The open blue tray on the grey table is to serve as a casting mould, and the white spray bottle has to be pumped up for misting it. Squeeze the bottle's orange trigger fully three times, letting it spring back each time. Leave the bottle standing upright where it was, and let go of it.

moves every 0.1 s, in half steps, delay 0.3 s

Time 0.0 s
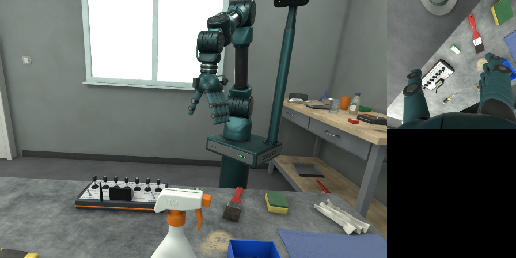C516 R513539450500600500571500429126t500424645i535574647m512574647r488574647l465574647

hold
R496500487498508502500t500501500i500499500m500499500r500499500l500499500
R491500468495520503500t500500499i500500499m500500499r500500499l500500499
R482500445491534505500t500501500i500499500m500499500r500499500l500499500
R476498423487548508500t500505502i500498501m500498501r500498501l500498501
R473498405483560507500t500501500i500499500m500499500r500499500l500499500
R474498393479566507500t500505502i500498501m500498501r500498501l500498501
R475500389477570504500t500500499i500499499m500499499r500499499l500499499
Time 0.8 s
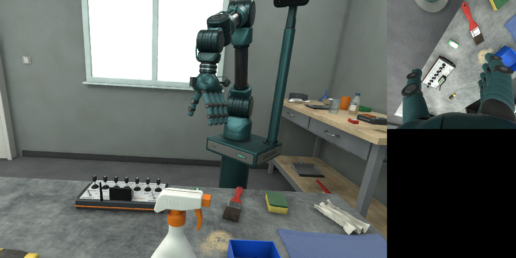C516 R511539442497600496558498418126t500425644i535573646m512573646r488573646l465573646

R477498387473570504500t500502500i500499500m500499500r500499500l500499500
R480498385471570502500t500507502i500498501m500498501r500498501l500498501
R484498386468570499500t500500499i500501500m500501500r500501500l500501500
R488498385466572495500t500502501i500498500m500498500r500498500l500498500
R492498385465572492500t500498498i500500499m500500499r500500499l500500499
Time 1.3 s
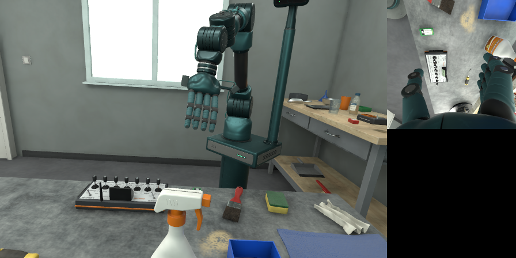C516 R505538415487597482503482402123t500429645i535570647m512570647r488570647l465570647

R496498386463570490500t500499500i500501500m500501500r500501500l500501500
R497498388461568488500t500505501i500499501m500499501r500499501l500499501
R501496391460566486500t500499499i500498500m500498500r500498500l500498500
R505498393458566483500t500502500i500499500m500499500r500499500l500499500
R510496398456564481500t500510502i500497501m500497501r500497501l500497501
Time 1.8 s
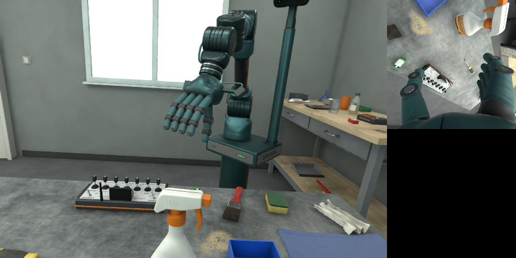C516 R503538383476591465440458432122t500430645i535570647m512570647r488570647l465570647

R512498401455562479500t500500499i500499499m500499499r500499499l500499499
R514496409457554477500t500500499i500501500m500501500r500501500l500501500
R515498421463548480500t500505501i500498500m500498500r500498500l500498500
R513498441470536483500t500497498i500500499m500500499r500500499l500500499
R511500459478524486500t500501500i500499500m500499500r500500499l500500499
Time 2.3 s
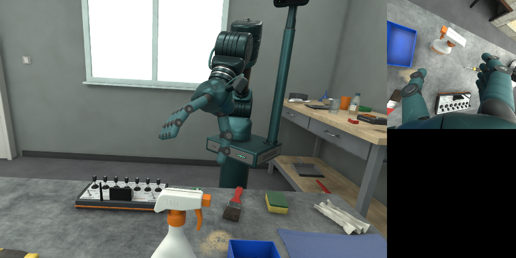C516 R505537359469581451411457486113t500435646i535567647m512567647r488567647l465567647

R503498478485514492500t500510502i500497501m500497501r500497501l500497501
R504500488t500498499i500499500m500499500r500499500l500499500
R501500496498502500500t500501500r500498500l500498500
Rt500507501i500497501m500497501r500496501l500496501
Rt500496498i500501499m500501499r500500499l500500499
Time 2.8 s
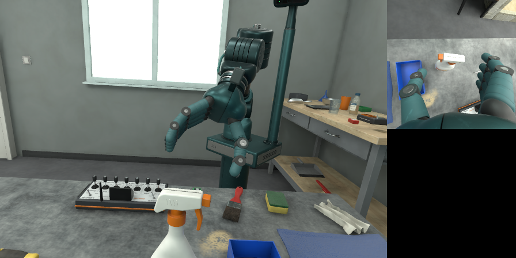C516 R507537348466575443406469516110t500438646i535566647m512566648r488566647l465566647

Ri500500499m500500499
Rr500502499l500502499
R500504500t500496499
R494518499496500501500
R486538496491498503500t500501500i500498500m500498500r500498500l500498500
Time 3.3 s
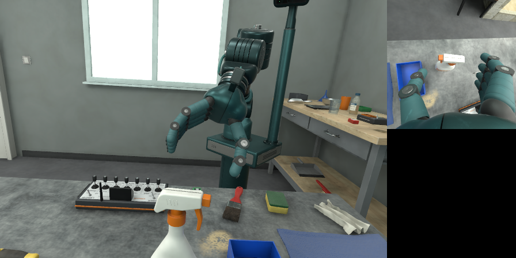C516 R507537347465575443406469517110t500436645i535565647m512565647r488564647l465564647

R480556489489498502500t500504501
R477566482488496502500t500502500
R474570476489496502500t500504500i500496500m500496500r500496500l500496500
R472564471492498501500t500505501i500497501m500497501r500497501l500497501
R478552470494498501500t500516502i500493501m500493501r500493501l500493501
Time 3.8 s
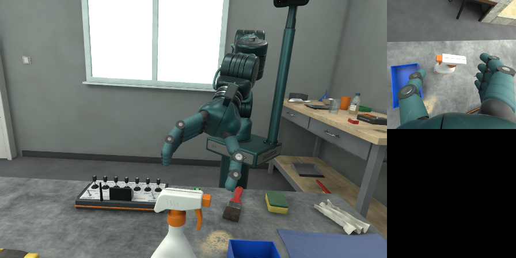C516 R504547345465570438407469517110t500435645i535563646m512563646r488563647l465563647

R484538473t500500499i500497500m500497500r500497500l500498500
R489524480t500501499i500496499m500496499r500497499l500497499
R492514489i500497499m500497499r500497499l500497499
R495506495t500501499i500496500m500496500r500496500l500496500
R496504497t500503499r500496500l500496500
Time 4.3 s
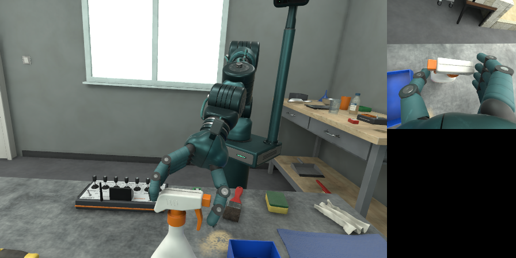C516 R499559338466567434406469517097t500441645i535557647m512557647r488557647l465558647

R498502498t500504500
Rt500501500r500499500l500499500
Rt500508501i500496500m500496500r500496500l500496500
Rt500502500i500499500m500499500r500499500l500499500
Rt500505500i500498500m500498500r500497500l500497500
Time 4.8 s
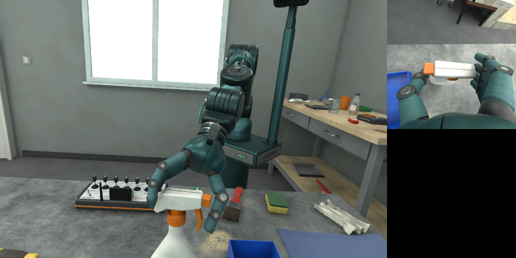C516 R498560337466567434406469517092t500443644i535553647m512553647r488553646l465553646

Rt500512500i500496500m500495500r500495500l500495500
R500502502501502504500t500523499i500492500m500491500r500490500l500491500
R500502502501502506500t500530497i500489500m500487500r500487500l500488500
R498502502501502508500i500491500m500487500r500487500
R496502501501500508500t500527494i500490499m500480499r500481499l500490499
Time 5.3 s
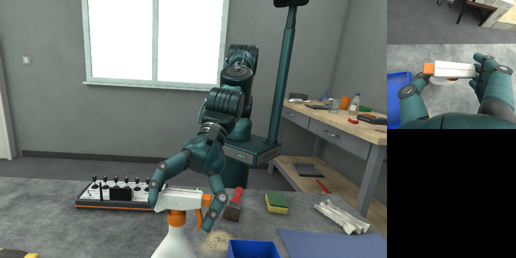C516 R498560337465567434407469517084t500449645i535549647m512552647r488551646l465549646

R498502502501500506500t500524494i500491499m500478498r500479498l500492499
R498500502501500506500t500527493i500488499m500473498r500474498l500488499
R498502502503500507500t500528493i500490499m500472498r500474498l500490499
hold
Rt500530492m500473497r500475497
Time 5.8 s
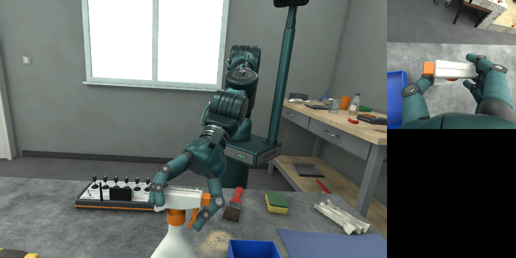C516 R497560338460565435409462518070t500460644i535533646m512549646r488547646l465533646

Ri500498500
hold
R498502500
Rt500528493i500499500m500478498r500480498
R498502500500500502500t500514498m500488500r500488500
R500500500500500498500t500499500i500500499m500500501r500500501
R502500500499500496500i500501500m500501500r500501500l500501500
R504498499499500494500
R502498500499500494500t500502500i500501500m500499499r500499499l500502500
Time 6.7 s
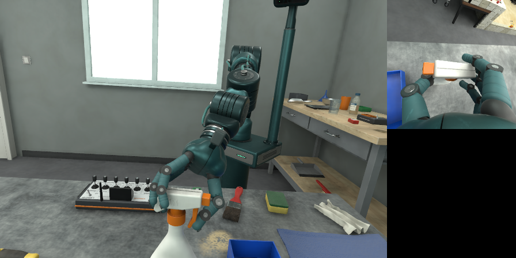C516 R497560338460565436410461517070t500459644i535528646m512549647r488547647l465526645

R502498500499500494500t500502500i500502500m500499500r500499500l500503500
R502498498499500494500t500499500i500506500m500503500r500502500l500507500
R502498498499500496500t500497500i500516500m500506500r500506500l500514501
R500498500498500498500t500493500i500524500m500510500r500509500l500520501
R500498500i500518501m500506500r500506500l500515502
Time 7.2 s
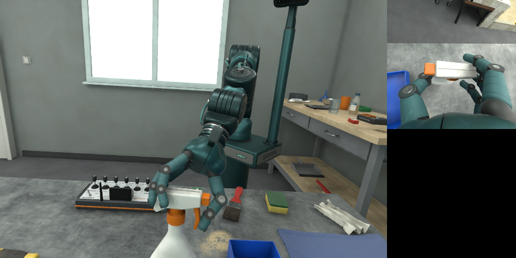C516 R498560338463567435407467518082t500453644i535531646m512553646r488552646l465527645

Rt500502500i500494500m500493500r500494500l500495500
R500502500501500504500i500488500m500488500r500488500l500490500
R498502500501500506500t500503500m500488500r500488500l500488500
R498504500501500506500t500500501i500492500m500490500r500490500l500496500
R496504501501500508500t500498500m500501500r500501500l500496500
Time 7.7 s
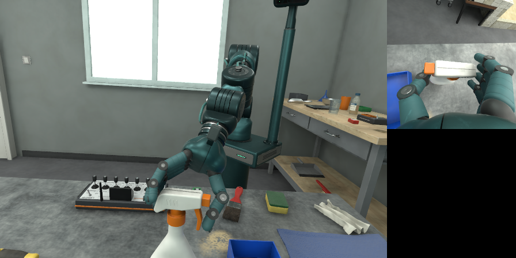C516 R498560337465567435407469518090t500448644i535546647m512557647r488556647l465542647

R498504502503500509500t500499500i500495500
R498504502503500509500i500495500
R496502501501500508500t500511500i500498500m500495500r500495500l500498500
R496502499501500506500t500524499i500494499m500489500r500490500l500494499
R498502500t500535496i500490498m500485500r500485500l500489498
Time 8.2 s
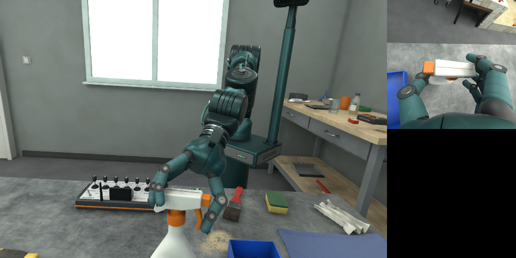C516 R498560338461566436409463518088t500446644i535536646m512553647r488551647l465533647

Rt500534495i500489498m500485500r500486500
Rt500532494i500486498m500480499r500482499l500490498
Rt500529493i500486498m500477498r500479498l500490498
Rm500481499r500481498
R502498500499500496500t500514498i500495499m500490500r500491500l500499500
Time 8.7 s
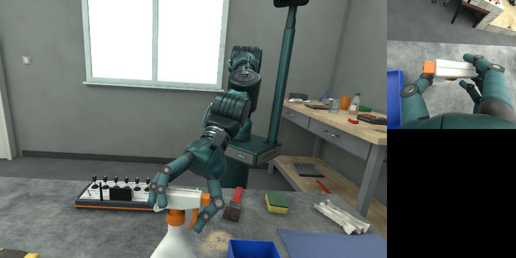C516 R497561338458565436410459517070t500460644i535529645m512549646r488546647l465523645

R502496500497500493500t500501500i500502500m500501500r500501500l500506501
R504496501497500491500t500499500l500507501
R504494499498500489500i500502500m500501500r500501500l500506501
R502494498498500489500t500503500i500501500m500500501r500499500l500504500
R502494498497500491500t500504500i500501500r500499500l500503500
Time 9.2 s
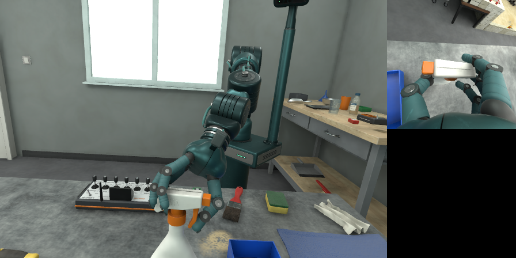C516 R497561338459565436410461517075t500456645i535530645m512550646r488548647l465519644

R504494501497500493500t500502500i500506500m500503501r500502501l500507501
R504494501499500494500t500499500i500515500m500506500r500505500l500515501
Rt500495500i500523500m500510500r500509500l500521502
Rt500494500i500513501m500505500r500507500l500518502
R498502500t500502500i500492501m500494500r500495500l500496501
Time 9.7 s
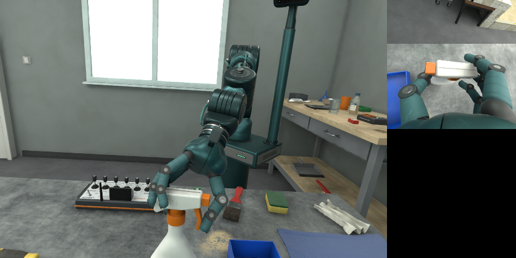C516 R498560337464567435407467518085t500451644i535533646m512555647r488553646l465525645

R498504500499500504500t500503500i500487500m500489500r500489500l500494500
R498504500501500506500t500503500i500488500m500489500r500489500l500490500
R498504502501500506500t500500501m500490500r500490500l500496500
R496504501503500507500t500498500i500495500m500501500r500501500l500496500
R496504501503500509500i500495500
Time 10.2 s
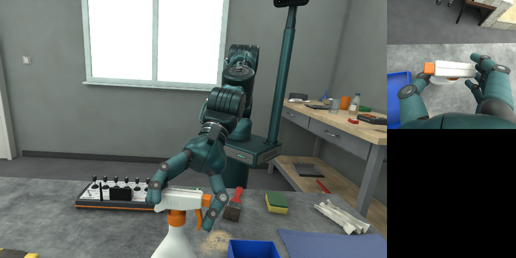C516 R498560337464567435407468518088t500449644i535542647m512556647r488554647l465537647

R498506502503500509500t500503500i500499500m500499500r500499500
R496504501501500508500t500517500i500497499m500493500r500493500l500495499
R496502499501500506500t500529498i500492499m500488500r500488500l500491498
R498502500t500536495i500489498m500485500r500486500l500488497
Rt500531495i500489498m500485500r500487500
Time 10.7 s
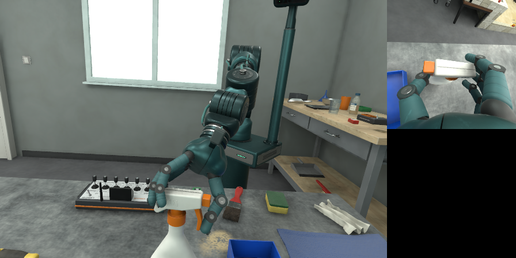C516 R498560338460566436409462517088t500446644i535534647m512553647r488551647l465533647

Rt500530493i500486497m500479498r500481498l500490498
Rt500529493i500485498m500477498r500479498l500491499
Rt500529492m500477498r500479498
hold
R500496500i500488498
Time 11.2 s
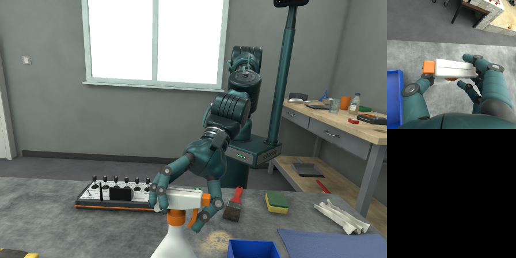C516 R497561338458565436410459517069t500460645i535528645m512548646r488546647l465518644

hold
R502496500
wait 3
R502496500499500496500t500522496i500493499m500485499r500487499
R502494500497500491500t500506499i500498500m500496500r500496500
R504494501497500491500t500499500i500501500m500501500r500501500
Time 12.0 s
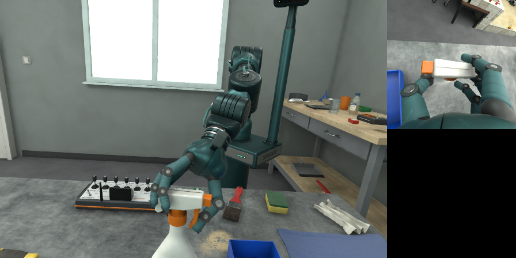C516 R497561338458565436410459517069t500458644i535526646m512547646r488544647l465513643

R504494501497500491500l500501500
R504494499497500491500t500502500m500501500l500502500
R500494500497500491500t500504500i500500499r500499500
R504494501499500492500t500503500i500502500m500501500r500501500l500504500
R502494500499500494500t500501500i500509500m500505500r500504500l500512502
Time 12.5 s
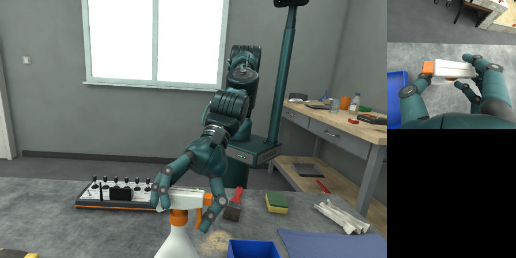C516 R498560338462566435408464518080t500451644i535529646m512550646r488548647l465513643

Rt500498500i500519500m500508500r500507500l500520502
R500498502t500494500i500523500m500512500r500511500l500524503
R503496507t500488500i500519500m500511500r500512500l500526502
R506490513t500485499i500514500m500509500r500511500l500527501
R510476524t500483498i500511500m500509500r500509500l500523500
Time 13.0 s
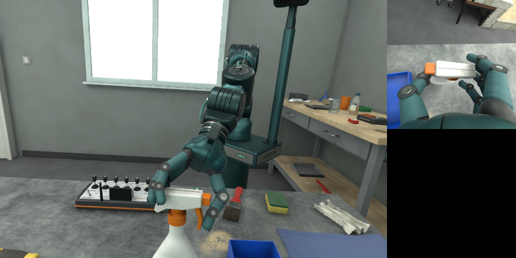C516 R499559337465567435407469518090t500448644i535541646m512557646r488555647l465528645

R517462533t500489500i500511500m500508500r500509500l500519499
R524448540t500489500i500512500l500514499
R527440545t500494502i500512500l500508500
R527434547r500501500l500509500
R525432546t500496500
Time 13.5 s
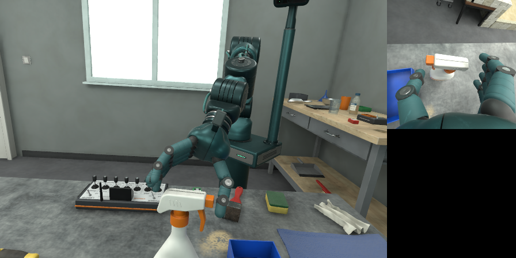C516 R502552344465567434407469518125t500430644i535566646m512574646r488573647l465565647

R522440538
R517450531
R511466522
R506476513
R503488507
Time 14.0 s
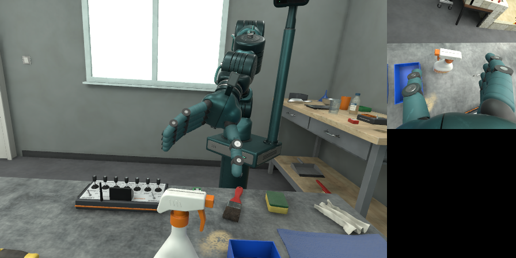C516 R508536354465567434407469518126t500424644i535574646m512574646r488574647l465574647

hold
R500500500
hold
hold
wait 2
R500502500
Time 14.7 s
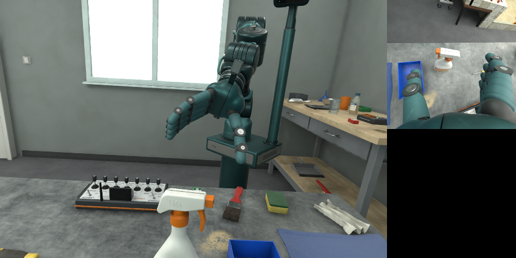C516 R508533356465567435407469518126t500423644i535574646m512574646r488574647l465574647

hold
hold
hold
hold
hold
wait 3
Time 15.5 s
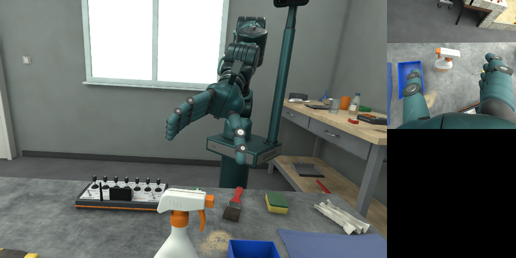C516 R508533356465567435407469518126t500423644i535574646m512574646r488574647l465574647

hold
hold
hold
hold
hold
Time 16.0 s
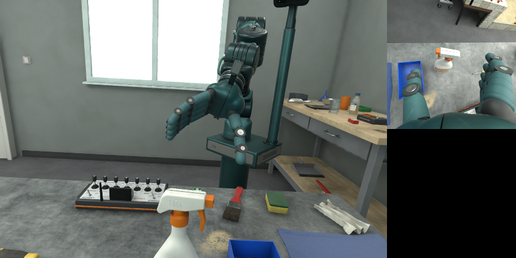C516 R508533356465567435407469518126t500423644i535574646m512574646r488574647l465574647

done
